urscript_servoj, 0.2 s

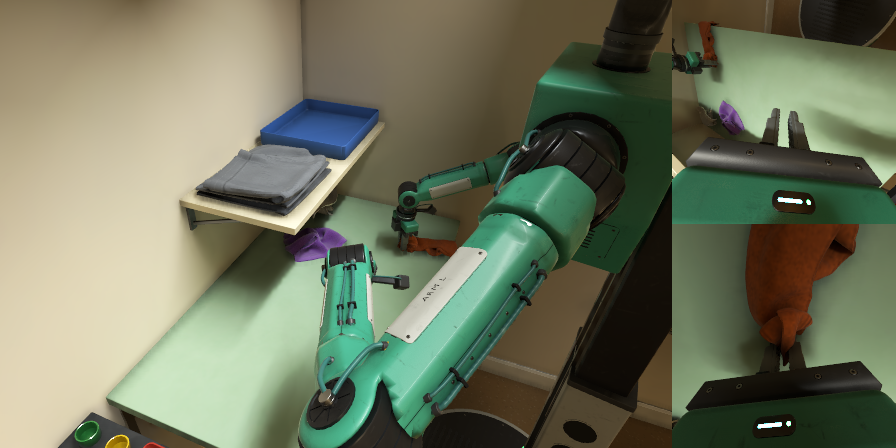R joints 20 39 -48 75 45 -67 -25, 506 -356 15, 0 0 -100, -77 64 0, 12. L joints 29 67 -65 129 65 -51 66, 372 201 270, 8 -49 -87, -15 85 -50, 13. Torso joints 919. Base. Camera 63 836 953, 43 -71 -56, -85 -53 2
servoj([0.3575, 0.6755, -0.8456, 1.3034, 0.7814, -1.1645, -0.4299]) # right
rq_move(226) # right
servoj([0.5143, 1.1672, -1.1398, 2.2575, 1.1309, -0.8943, 1.1470]) # left
rq_move(224) # left
set_torso([0.919])
set_base([0.000, 0.000, 0.0000])

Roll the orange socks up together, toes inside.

servoj([0.3580, 0.6730, -0.8468, 1.2984, 0.7814, -1.1647, -0.4311]) # right
rq_move(237) # right
set_base([0.000, 0.000, 0.0005])
